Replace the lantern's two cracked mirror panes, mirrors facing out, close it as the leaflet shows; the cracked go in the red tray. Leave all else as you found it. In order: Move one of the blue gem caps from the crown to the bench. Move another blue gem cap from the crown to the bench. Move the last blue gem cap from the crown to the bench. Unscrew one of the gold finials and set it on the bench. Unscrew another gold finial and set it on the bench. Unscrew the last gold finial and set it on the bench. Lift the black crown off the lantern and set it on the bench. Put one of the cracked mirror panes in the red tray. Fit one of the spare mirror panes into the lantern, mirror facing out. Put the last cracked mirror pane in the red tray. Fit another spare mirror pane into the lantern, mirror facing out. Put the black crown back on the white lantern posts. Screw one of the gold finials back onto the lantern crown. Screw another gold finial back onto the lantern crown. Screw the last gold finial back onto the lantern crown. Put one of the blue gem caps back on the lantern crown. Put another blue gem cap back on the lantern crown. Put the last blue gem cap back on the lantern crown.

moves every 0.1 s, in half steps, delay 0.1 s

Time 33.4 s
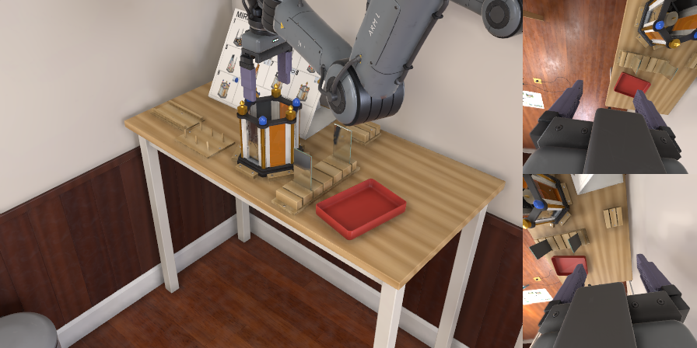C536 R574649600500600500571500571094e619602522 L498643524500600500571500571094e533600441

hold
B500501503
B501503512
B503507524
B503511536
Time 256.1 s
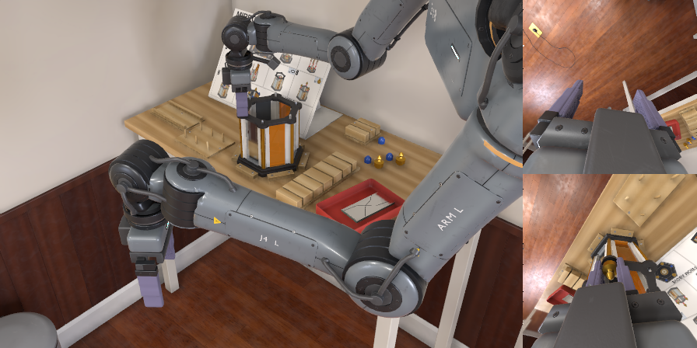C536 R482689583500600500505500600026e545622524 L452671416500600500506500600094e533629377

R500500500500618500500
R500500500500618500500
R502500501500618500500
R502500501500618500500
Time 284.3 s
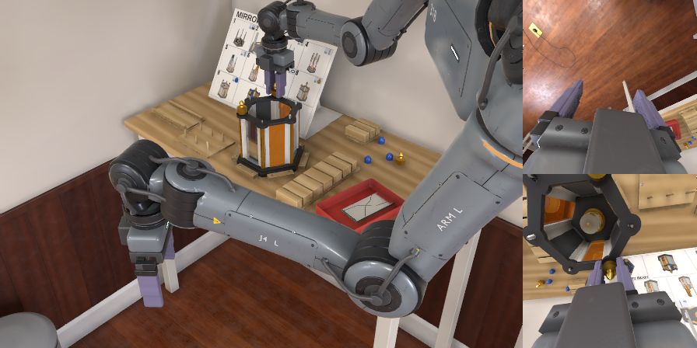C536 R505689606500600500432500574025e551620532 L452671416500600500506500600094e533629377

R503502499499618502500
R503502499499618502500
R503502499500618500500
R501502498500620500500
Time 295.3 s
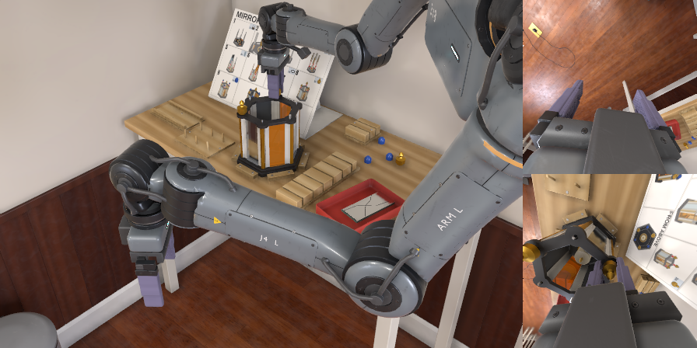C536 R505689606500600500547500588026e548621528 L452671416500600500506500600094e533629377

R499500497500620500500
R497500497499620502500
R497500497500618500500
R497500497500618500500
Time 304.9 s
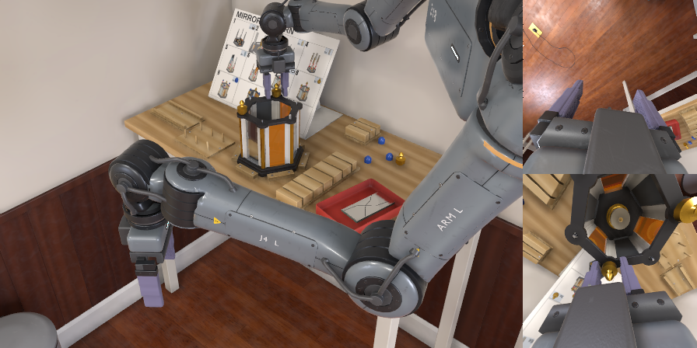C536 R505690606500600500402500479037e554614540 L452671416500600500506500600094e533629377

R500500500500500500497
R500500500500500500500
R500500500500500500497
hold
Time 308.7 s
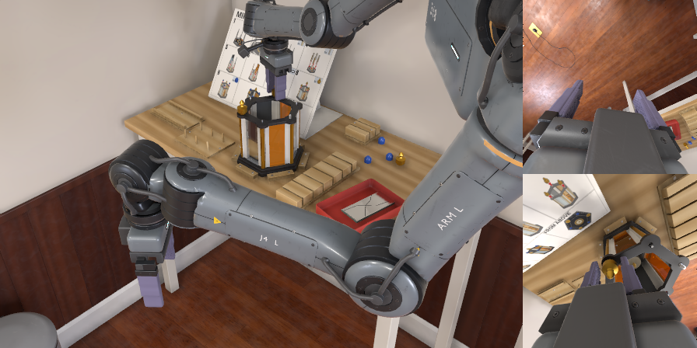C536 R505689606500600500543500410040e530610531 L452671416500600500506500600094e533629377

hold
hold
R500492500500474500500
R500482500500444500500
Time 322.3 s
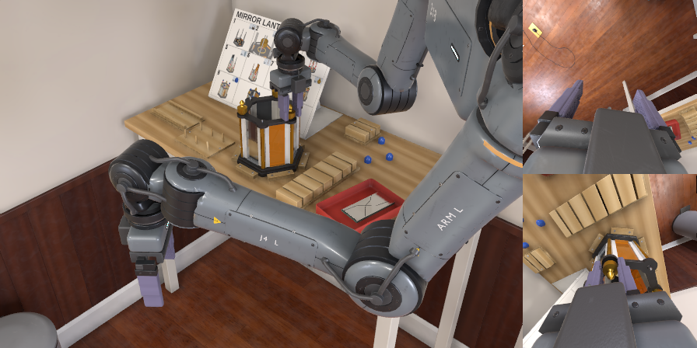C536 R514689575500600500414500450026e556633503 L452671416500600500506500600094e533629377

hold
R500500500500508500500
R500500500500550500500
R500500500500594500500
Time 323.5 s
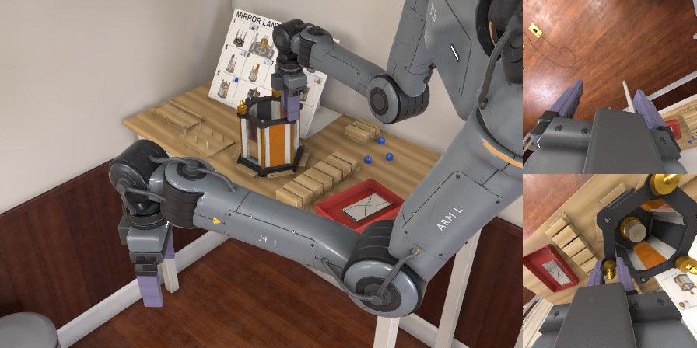C536 R513689575500600500474500596025e562634498 L452671416500600500506500600094e533629377

R503500499500616500500
R503500499500616500500
R503500499500616500500
R503500499500616500500
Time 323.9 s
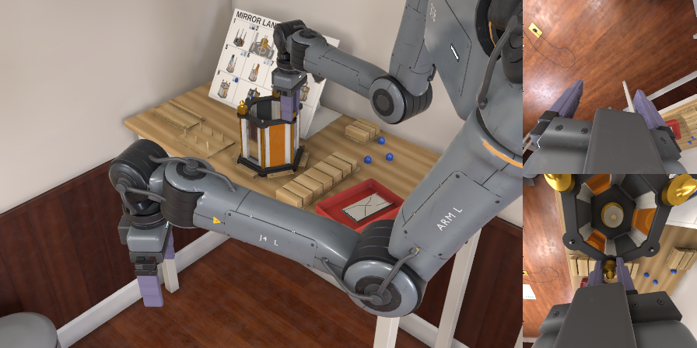C536 R513689575500600500559500581025e563634499 L452671416500600500506500600094e533629377

R503500499498616499500
R501500498498616499500
R501500498500616500500
R501500498500616500500
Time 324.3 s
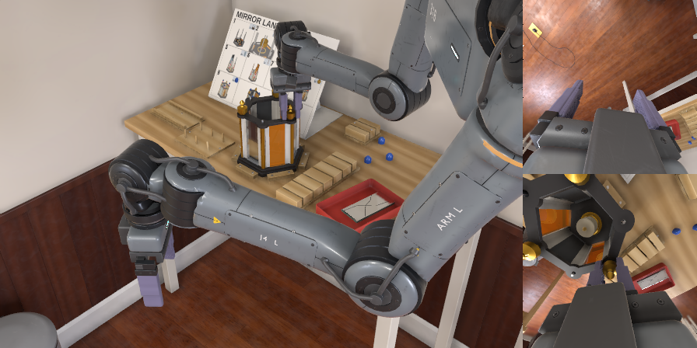C536 R514689575500600500600500505025e563634502 L452671416500600500506500600094e533629377

R501500498498616499500
R501500498498608499512
R501500498500566500500
R501500498500522500500
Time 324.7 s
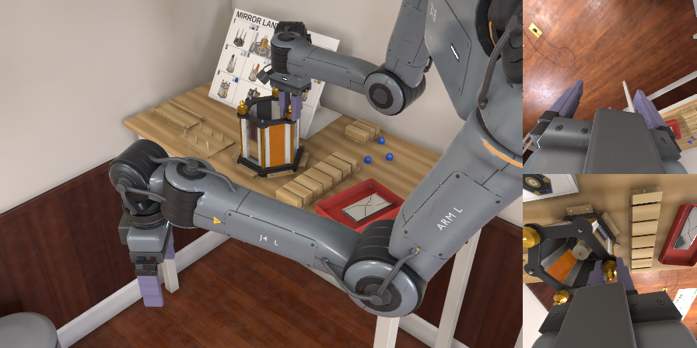C536 R514689575500600500571500430025e561633506 L452671416500600500506500600094e533629377

hold
hold
hold
hold
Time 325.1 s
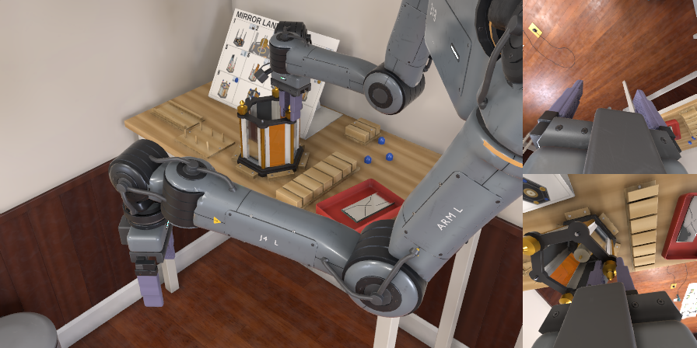C536 R514689575500600500568500427026e561633506 L452671416500600500506500600094e533629377

hold
R499500502500490500500
R499500502500450500500
R500500500500406500500
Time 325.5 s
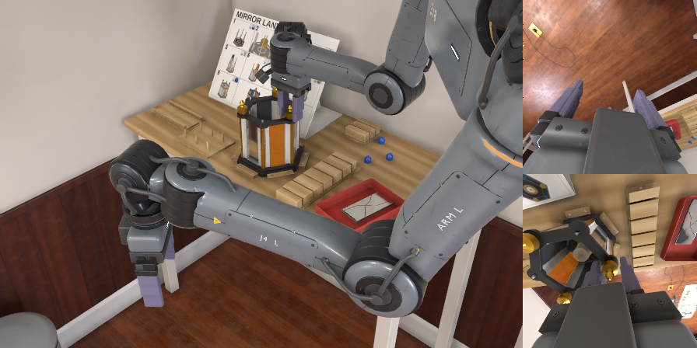C536 R514689575500600500574500433037e561633506 L452671416500600500506500600094e533629377

R501500498500386500500
R500500500500384500500
R499500502500384500500
R500500500500384500500
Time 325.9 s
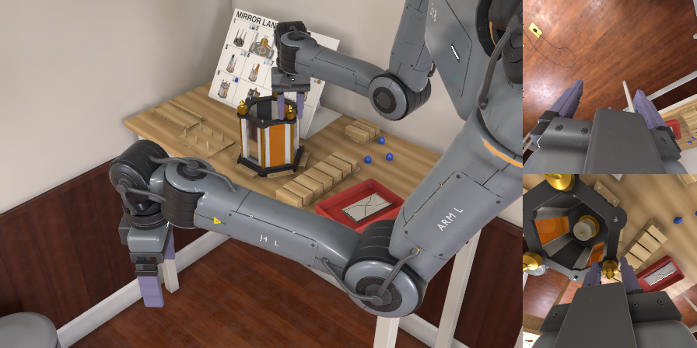C536 R514689575500600500599500512037e563634502 L452671416500600500506500600094e533629377

R501500498500384500500
R500500500500384500500
R500500500500384500500
R500500500500384500500
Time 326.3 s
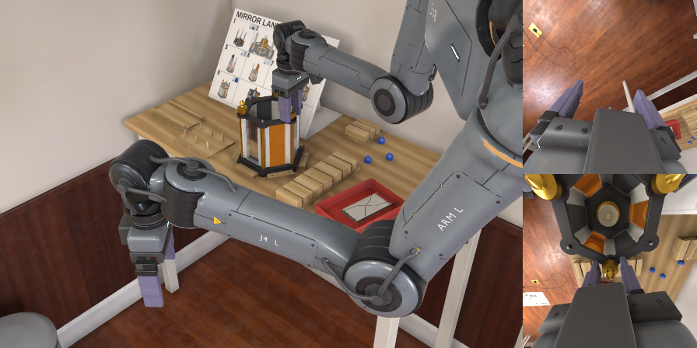C536 R514689575500600500552500585037e563634499 L452671416500600500506500600094e533629377

R500500500500386500500
R500500500498386499500
R500500500498384499500
R499500502499384502500
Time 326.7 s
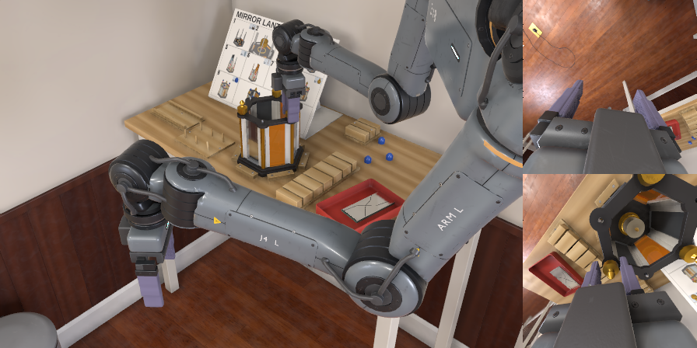C536 R514689575501600500466500594037e562634499 L452671416500600500506500600094e533629377

R500500500499384502500
R500500500500384500500
R500500500500384500500e494498506
R500500500500384500500
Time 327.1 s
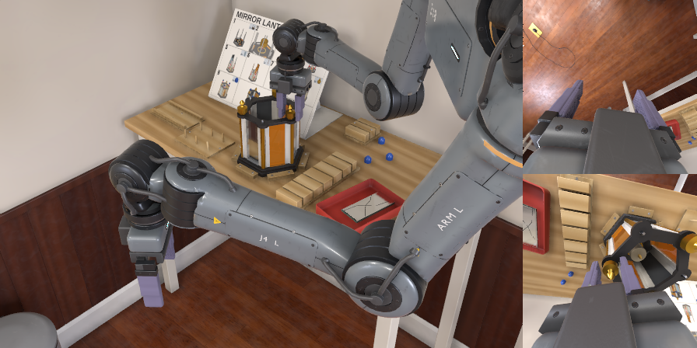C536 R514689575500600500405500532037e559634500 L452671416500600500506500600094e533629377

R498500499500384500500
R499498502500392500463
R500498500500434500500
hold
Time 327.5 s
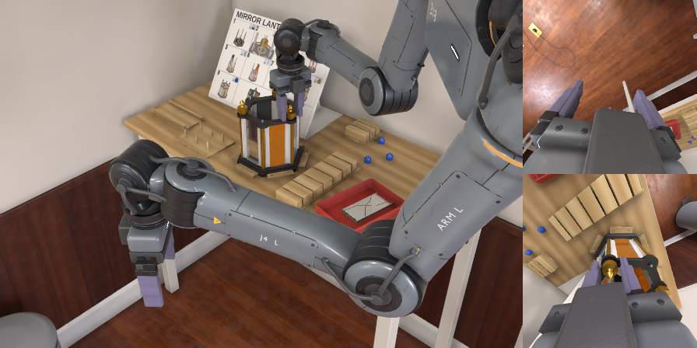C536 R514689575500600501412500453037e557633503 L452671416500600500506500600094e533629377

hold
hold
R499500502500500500500
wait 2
R499500502500550500500
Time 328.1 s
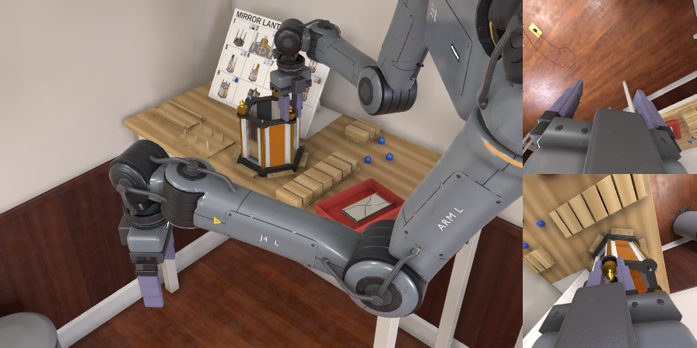C536 R514689575500600500414500450026e557633503 L452671416500600500506500600094e533629377

R499500502500600500500
R499500502500616500500
R499500502500616500500
R501500503500616500500
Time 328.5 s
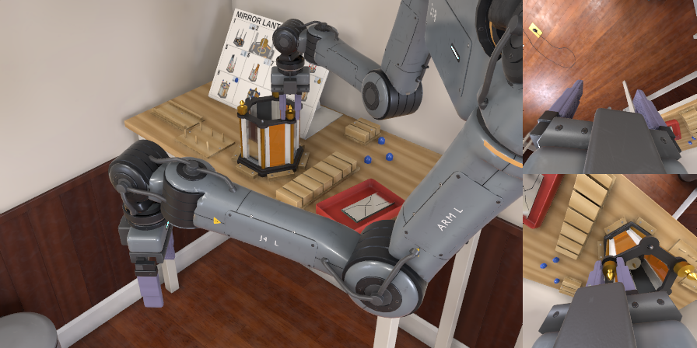C536 R513689574500600500402500518026e559634500 L452671416500600500506500600094e533629377

R501500503500616500500
R502500501500616500500
R502500501500616500500
R502500501500616500500
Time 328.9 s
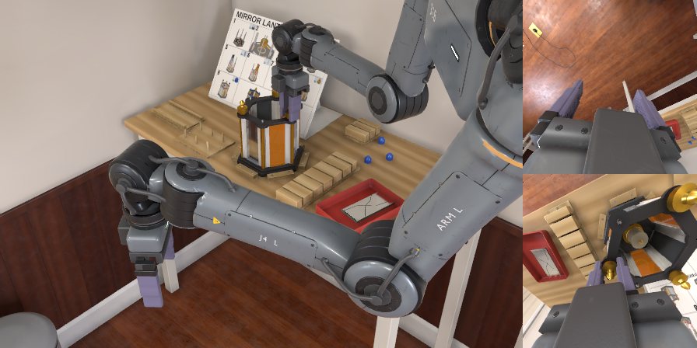C536 R513689575500600500453500588026e561634499 L452671416500600500506500600094e533629377

R504500501500616500500
R504500499500616500500
R503500499500616500500
R503500499500616500500
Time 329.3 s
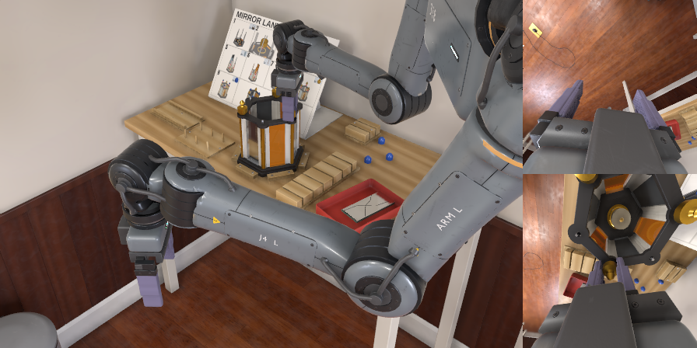C536 R513689575499600500539500592026e563634499 L452671416500600500506500600094e533629377

R503500499498616499500
R503500497498616499500
R503500497498616499500
R501500496498616499500
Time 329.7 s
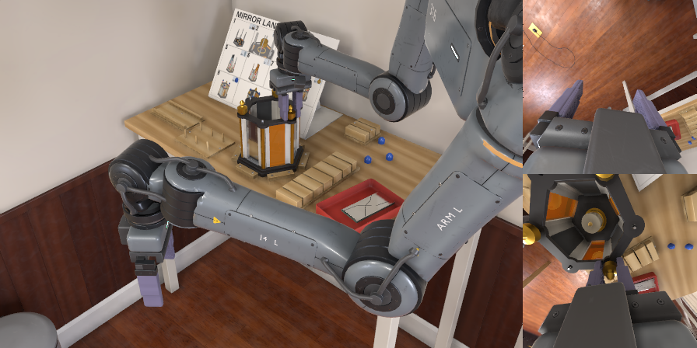C536 R513689575500600500596500527026e563634501 L452671416500600500506500600094e533629377

R501500496498616499500
R501500496498616499500
R501500496500608500511
R499500497500566500500
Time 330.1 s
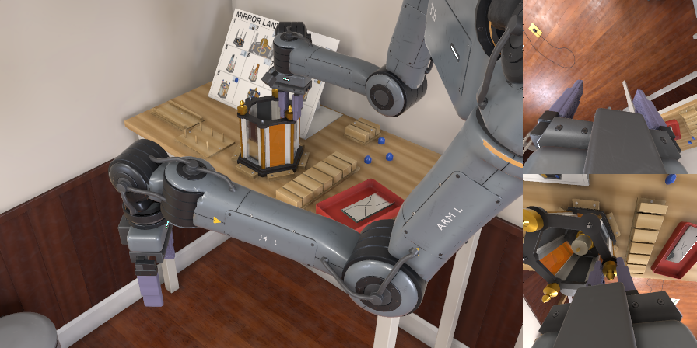C536 R514689575500600500582500442026e562633505 L452671416500600500506500600094e533629377

R499500497498522499500
hold
hold
hold
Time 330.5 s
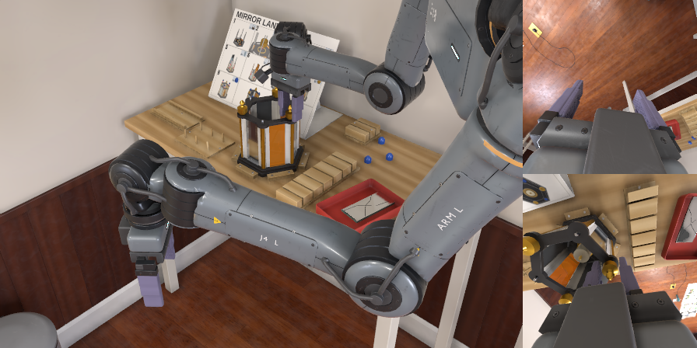C536 R514689575500600500569500427037e561633506 L452671416500600500506500600094e533629377

R500500500500490500500
R500500500500450500500
R500500500500406500500
R500500500499388502500
